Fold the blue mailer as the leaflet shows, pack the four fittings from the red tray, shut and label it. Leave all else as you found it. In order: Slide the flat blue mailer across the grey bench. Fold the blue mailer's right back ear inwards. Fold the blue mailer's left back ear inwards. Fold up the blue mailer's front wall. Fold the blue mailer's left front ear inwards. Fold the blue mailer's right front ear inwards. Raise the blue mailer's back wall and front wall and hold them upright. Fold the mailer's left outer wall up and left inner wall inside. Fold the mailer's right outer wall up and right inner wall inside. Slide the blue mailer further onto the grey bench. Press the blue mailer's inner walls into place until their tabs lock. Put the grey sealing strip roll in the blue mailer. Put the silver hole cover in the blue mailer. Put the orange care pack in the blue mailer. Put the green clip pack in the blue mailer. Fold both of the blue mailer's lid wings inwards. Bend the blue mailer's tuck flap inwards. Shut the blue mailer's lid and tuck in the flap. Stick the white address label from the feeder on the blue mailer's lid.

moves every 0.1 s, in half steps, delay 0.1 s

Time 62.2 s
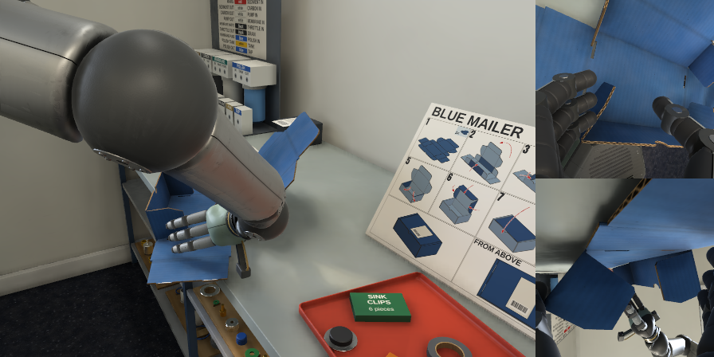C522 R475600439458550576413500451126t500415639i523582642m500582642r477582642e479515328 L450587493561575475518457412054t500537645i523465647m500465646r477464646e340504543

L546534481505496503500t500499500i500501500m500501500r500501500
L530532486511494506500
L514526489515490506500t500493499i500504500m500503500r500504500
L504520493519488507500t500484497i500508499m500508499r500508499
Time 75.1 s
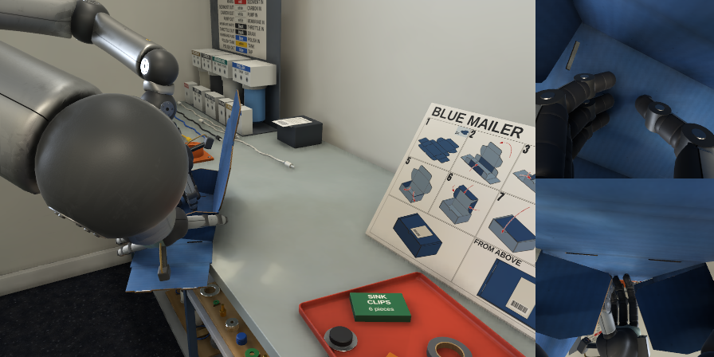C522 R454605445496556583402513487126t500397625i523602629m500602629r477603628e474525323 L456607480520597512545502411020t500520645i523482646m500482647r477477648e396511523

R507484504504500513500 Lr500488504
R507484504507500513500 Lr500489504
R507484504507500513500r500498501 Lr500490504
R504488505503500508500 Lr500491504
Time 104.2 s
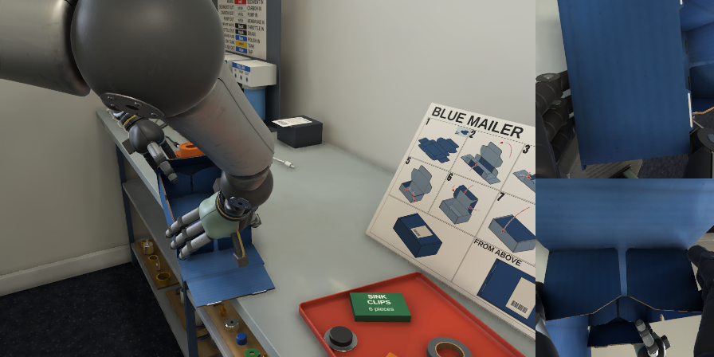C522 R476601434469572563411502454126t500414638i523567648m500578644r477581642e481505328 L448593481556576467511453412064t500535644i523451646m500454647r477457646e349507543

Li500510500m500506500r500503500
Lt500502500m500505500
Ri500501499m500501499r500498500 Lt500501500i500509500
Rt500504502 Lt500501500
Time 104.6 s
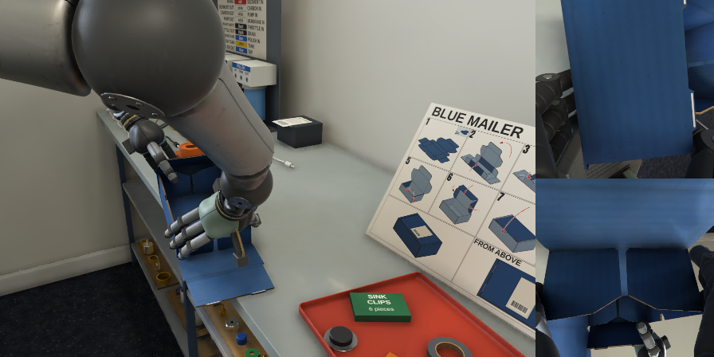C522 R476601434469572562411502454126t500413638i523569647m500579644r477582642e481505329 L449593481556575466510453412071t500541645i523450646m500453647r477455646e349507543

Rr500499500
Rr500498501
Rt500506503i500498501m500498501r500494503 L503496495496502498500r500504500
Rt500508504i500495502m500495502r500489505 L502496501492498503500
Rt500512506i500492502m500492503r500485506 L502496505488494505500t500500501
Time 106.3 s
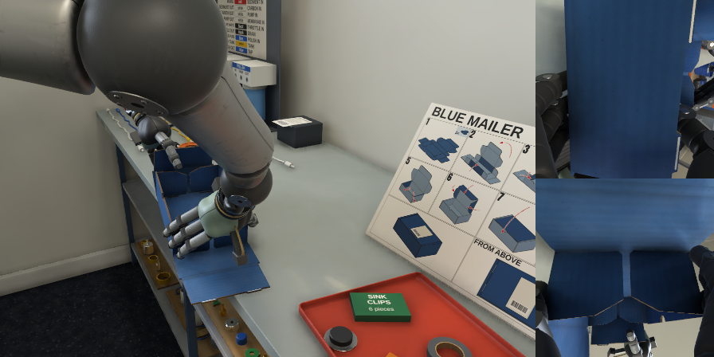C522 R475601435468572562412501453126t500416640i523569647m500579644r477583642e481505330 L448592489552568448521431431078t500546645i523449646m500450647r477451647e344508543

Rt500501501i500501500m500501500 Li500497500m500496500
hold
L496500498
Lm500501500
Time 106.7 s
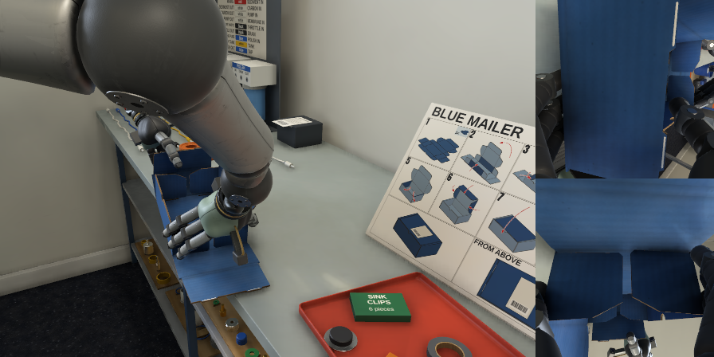C522 R475601435468572562412501453126t500415639i523570647m500580643r477583641e481505330 L448592489552568448521431431092t500554645i523444646m500445647r477447647e344508543

Lm500502500
hold
hold
L499500506493500501500t500502500i500499500m500499500r500498500
L498504512487500500500t500503500i500498500m500498500r500497500
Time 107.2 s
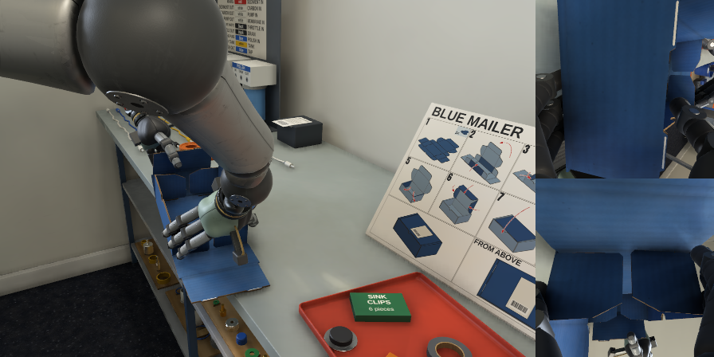C522 R475601435468572562412501453126t500415640i523570647m500580644r477584641e481505330 L448592489552568447521430431091t500555645i523444646m500446647r477447647e344508543

L497504514485500499500t500504500m500497500r500497500
L496504516487500500500t500502500m500499500
L497500519488500498500t500503500i500498500m500498500r500497500
L498494521488500496500t500502500i500499500m500499500r500498500
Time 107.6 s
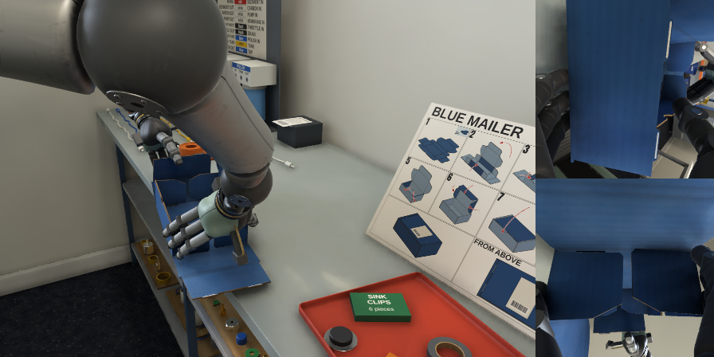C522 R475601435468572562412501453126t500415640i523570647m500580644r477584641e481505330 L448593493552561440521423439097t500558645i523442646m500443647r477444647e343509543

L497484528491500495500t500503500i500499500m500498500r500498500
L499476533494498495500t500501500i500501500m500501500r500500499
L501476532497496494500m500501500r500501500
L503480529497496494500t500498500i500502500
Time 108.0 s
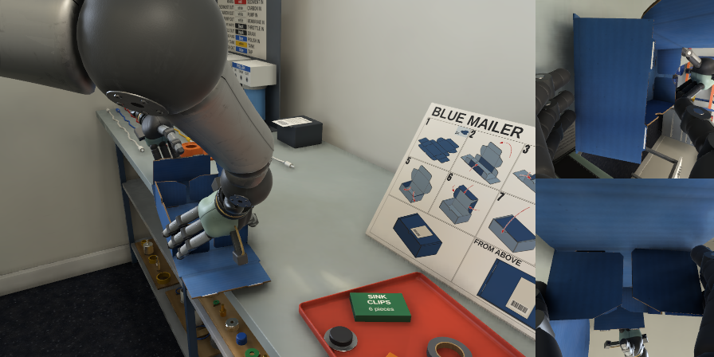C522 R475601435468572562412501453126t500415639i523570647m500580644r477584641e481505330 L448590500554556437519419444100t500560645i523441646m500442647r477442646e341509543

L506488523i500501500r500502500
L508494520501498498500t500493501i500504501m500503501r500505501
L511496517503496499500t500500499i500502500m500501500r500502500
L510496516503496499500t500497499i500505500m500504500r500504500
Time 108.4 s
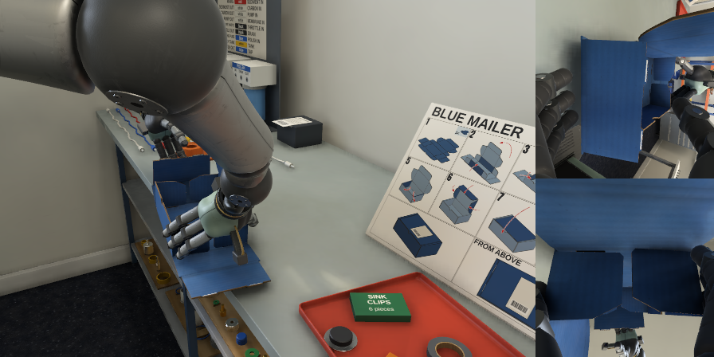C522 R475601435468572562412501453126t500415639i523570647m500580644r477584641e481505330 L449588505557554438518418445095t500556646i523444647m500444647r477445647e339508543

L509496518502496496500i500504500m500504500r500504500
L509496518t500497500i500505500m500504500r500505500
L510496516501496498500t500497500i500505500m500504500r500505500
L508496515503496499500t500497500i500505500m500504500
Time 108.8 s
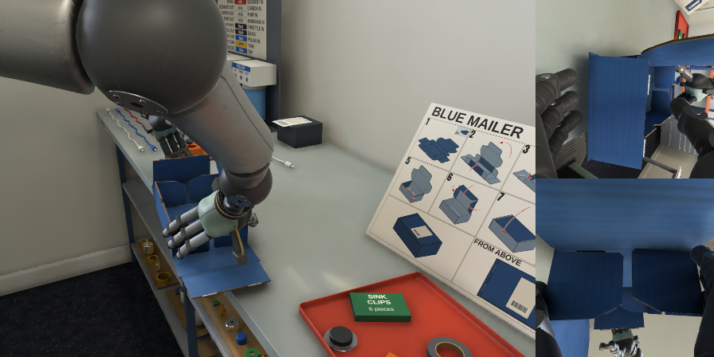C522 R475601435468572562412501453126t500415639i523570647m500580644r477584641e481505330 L452587510559553440518418445089t500554645i523449647m500448647r477450647e340509543

L504498509503498499500t500497500m500504500
Lt500497500
Lt500499500m500501500r500501500
Lt500492500i500505500m500504500r500505500
L496500498t500499500i500502500m500501500r500502500
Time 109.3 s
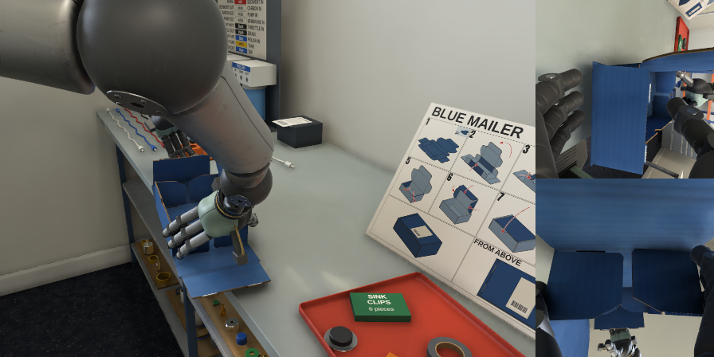C522 R475601435468572562412501453126t500415639i523570647m500580644r477584641e481505330 L453587512561554441518419444082t500552645i523452647m500452647r477452647e341509543

L494508499498498499500t500496500i500503500m500504500r500503500
L491518500t500497500i500503500m500505500r500503500
L489522499498498499500t500496500i500505500r500505500
L489522499498498499500t500495500i500505500m500505500r500505500
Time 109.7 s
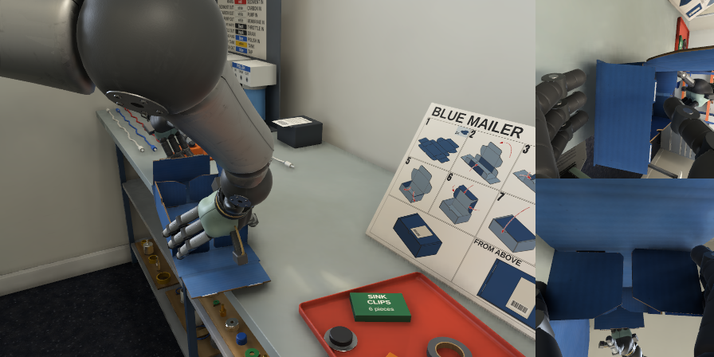C522 R475601435468572562412501453126t500415639i523570647m500580644r477584641e481505330 L452589512561553442518418445075t500548645i523456647m500455647r477456647e340510543

L489522499497496501500i500505500m500505500r500505500
L493522496496496500500t500495500i500505500m500505500r500505500
L498522486496500495500t500495500i500505500m500505500r500505500
L505518473495502493500t500495500i500504500m500505500r500504500
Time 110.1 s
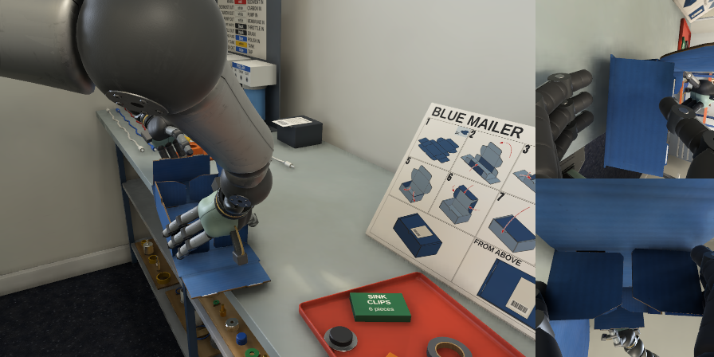C522 R475601435468572562412501453126t500415639i523570647m500580644r477584641e481505330 L450594512563552442520417448064t500543645i523462647m500461647r477462647e340512542

L509508464493504492500t500495500
L510500460494506490500t500495500i500503500m500503500r500503500e522512498
L510496458498508487500t500499500i500501500m500501500r500501500
L511494461501508489500t500493499i500504499m500504499r500504499
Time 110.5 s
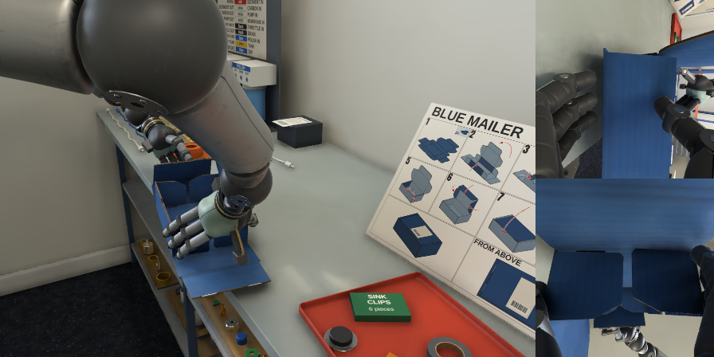C522 R475601435468572562412501453126t500415639i523570647m500580644r477584641e481505330 L452597505564545437513414451055t500538645i523465647m500466647r477465647e343516542

L509494464508506493500t500487498i500508499m500508499r500507499
L508494468517504498500t500485497i500509499m500509499r500508499
L507492470528502503500
L505490473533498506500t500492498i500506499m500506499r500506499
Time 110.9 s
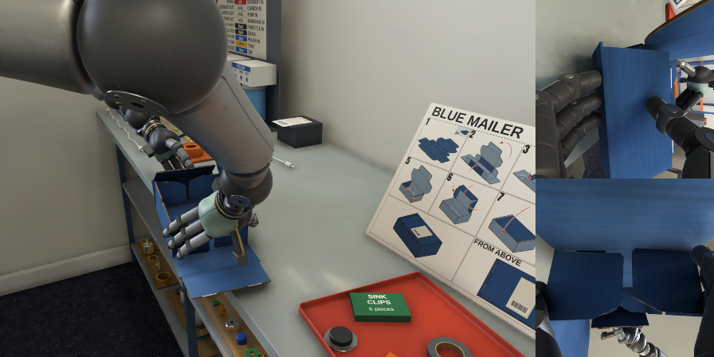C522 R475601435468572562412501453126t500415639i523570647m500580644r477584641e481505330 L455596497563545437506416445039t500528643i523471646m500471646r477471646e345516541

L505490473536498505500t500499500i500502500m500502500r500502500
L506492471537500506500t500504502i500499501m500499501r500499501
L507496470538502504500t500512503i500493501m500493501r500493501
L507498470537502503500t500512502i500492500m500492500r500492501
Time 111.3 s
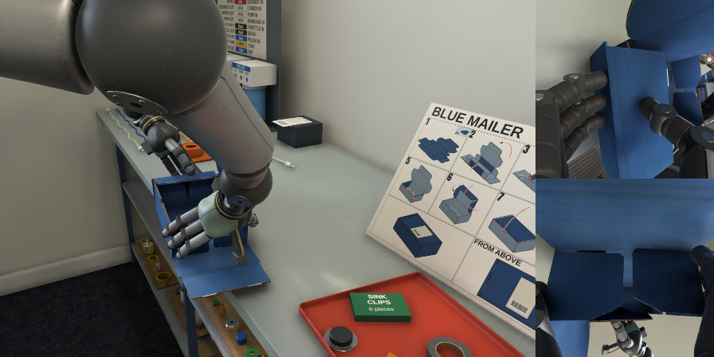C522 R475601435468572562412501453126t500415639i523570647m500580644r477585641e481505330 L456595492561563452509434425032t500523643i523474646m500474646r477474646e347511542

L506502471536500505500t500510501i500492500m500492500r500492500
L506504476535498507500i500495500m500495500r500497500
L504502484522500505500i500497500m500497500
L501502494
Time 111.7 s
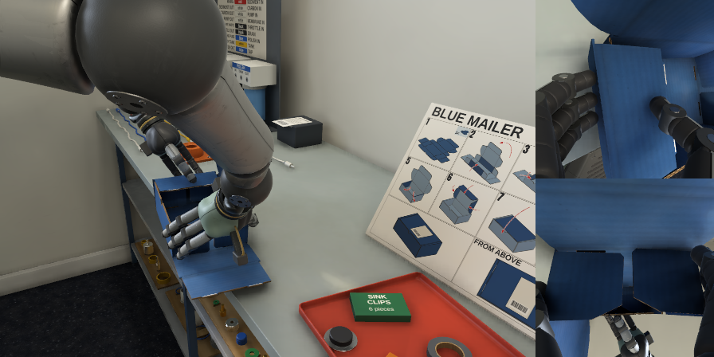C522 R475601435468572562412502453126t500415639i523570647m500580644r477585641e481505330 L458596487559575471511457410052t500535645i523464646m500465647r477466646e354509542

Lt500498500i500501500m500501500r500501500
Lt500493499i500504500m500504500r500503500
L499502497502498501500t500486497i500508499m500508499r500507499
L503504495509494505500t500477494i500513498m500513498r500512498
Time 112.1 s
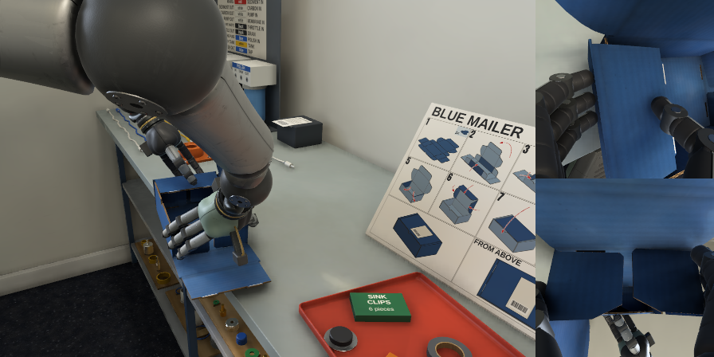C522 R475601435468572562412502453126t500415639i523570647m500580644r477585641e481505330 L458596487558577473511460409054t500535645i523463646m500464647r477466646e356509542

L505504494517490507500t500471491i500516497m500516497r500515497
L508508493520488508500
L509510496524486510500t500483495i500513498m500514497r500515497
Rr500498501 L506512497522486509500t500492499m500510499r500511499e568494481
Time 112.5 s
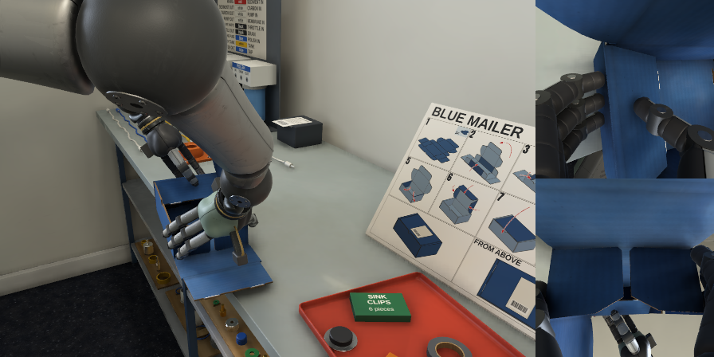C522 R475601435468572562412501453126t500415640i523570647m500580644r477584641e481505330 L459597486556581485519470407024t500515640i523474645m500474645r477474645e362508541

L504514500519488507500t500498501i500508500m500510499r500511498
L502516501517490507500t500502502i500503500m500504500r500505500
L502518501515492506500m500504499r500506499
L502518501512492506500m500502500r500504500
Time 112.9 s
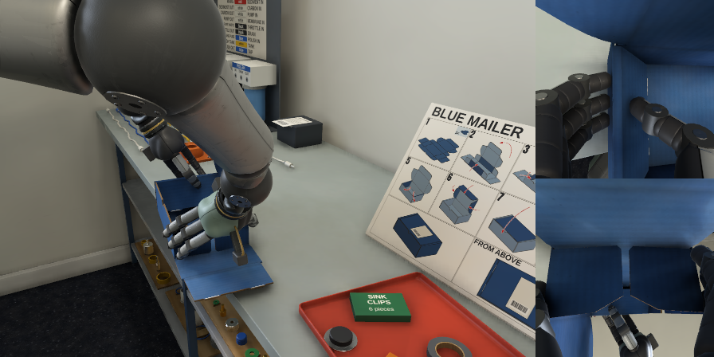C522 R475601435468572562412501453126t500415640i523570647m500580644r477583641e481505330 L460598487553585503528486405016t500514641i523479645m500480645r477480645e374507537

L501516503511490506500t500495500i500504500m500505500r500507499
L500514504511492506500t500487496i500507499m500508499r500509498
L499512506512492504500t500483493i500509498m500510497r500511497
L499510506509494500500t500483492i500509497m500510496r500511496
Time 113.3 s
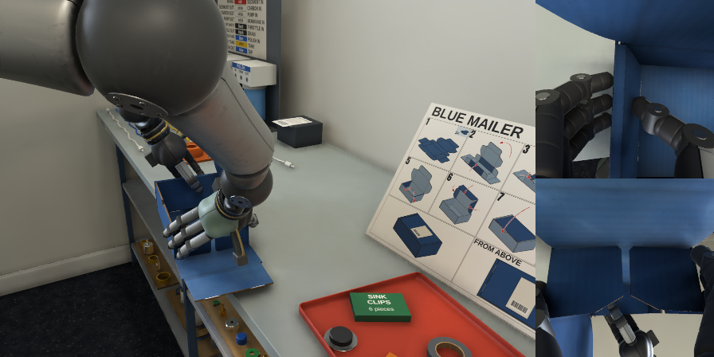C522 R475601435468572562412501453126t500415640i523570647m500580644r477583641e481505330 L460601487549586513534495406014t500514641i523482645m500482645r477482645e382508534

L499512506507496499500t500481492i500510497m500512496r500514496
L498514508507496499500i500511497
L497514510507496499500m500512496
L496516512506496497500t500482492
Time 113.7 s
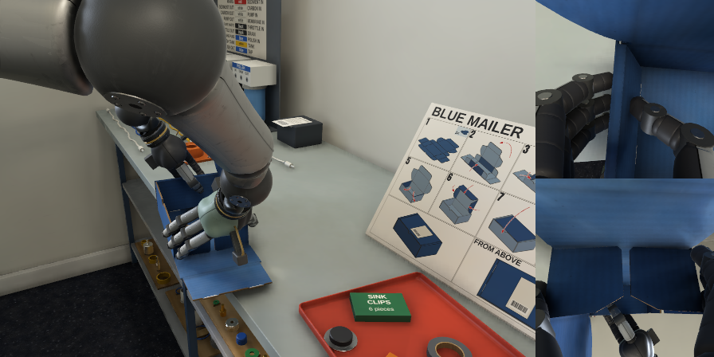C522 R475601435468572562412501453126t500415640i523570647m500580644r477583642e481505330 L460601488549585520536500407012t500512641i523482645m500483645r477483645e386508531

L496518512
L496518512502498496500t500480490i500511496r500513496
L496518512501500494500
L496518512501500494500
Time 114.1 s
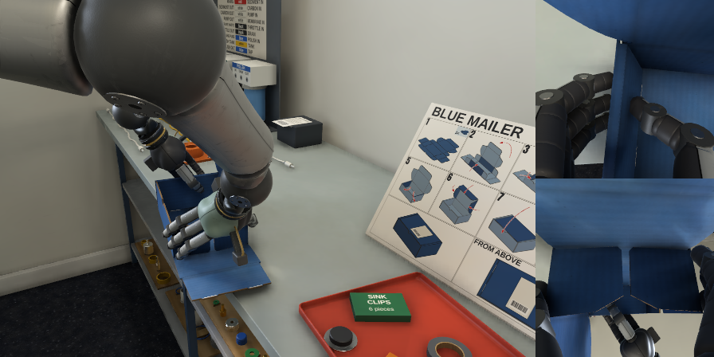C522 R475601434468572562412501453126t500416640i523570647m500580644r477583642e481505330 L460601488551583522537502407012t500512641i523483645m500483645r477483645e386509531

L496518512500500496500
hold
hold
L495516509500498500500
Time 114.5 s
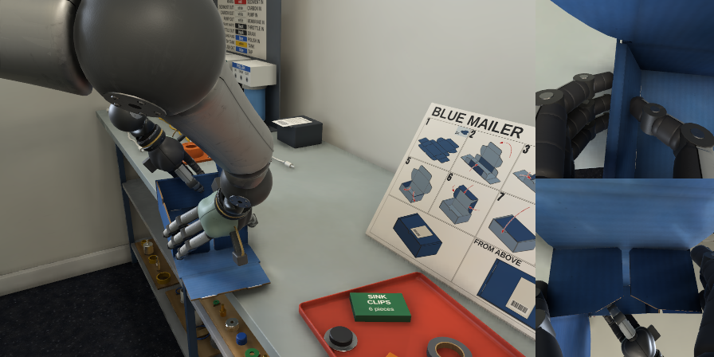C522 R475601434468572562412501453126t500416640i523570647m500580644r477582642e481505330 L460601488555581521536500407012t500512641i523483646m500483645r477483645e383510533

hold
hold
L495506509
L495498509
L496498507
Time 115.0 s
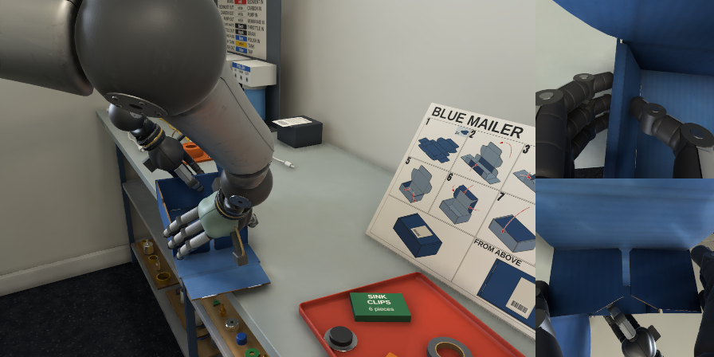C522 R475601435468572562412501453126t500416640i523570647m500580644r477582642e481505330 L460601489555581521536500407012t500512641i523483646m500483645r477483645e383509533

hold
L497498501
hold
hold
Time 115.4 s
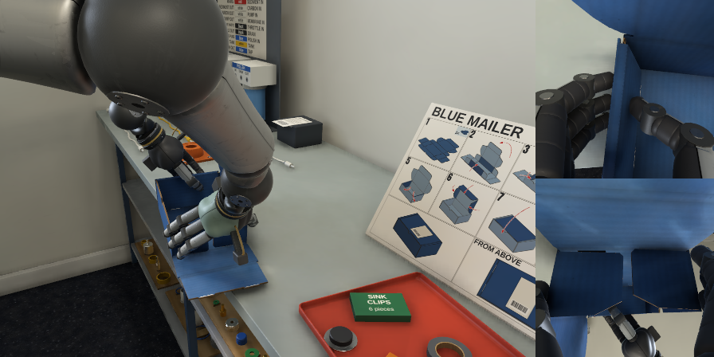C522 R475601435468572562412501453126t500416640i523570647m500580644r477582642e481505330 L460601490554581522537500407012t500512641i523483646m500482645r477482646e382509533

hold
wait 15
Lt500490496i500505498m500506498r500507498
Lt500501500i500501500m500501500r500501500
Li500499500m500499500r500499500
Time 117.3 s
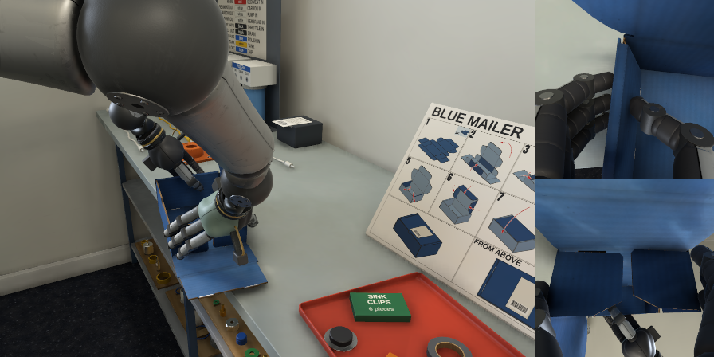C522 R475601435468572562412501453126t500416640i523570647m500580644r477582642e481505330 L460601490554581522537500407012t500512641i523483646m500482645r477482646e382509533

hold
Lt500500499i500499500m500499500r500499500
Rt500503501i500510496m500499500r500498501 Li500499500
L498502499
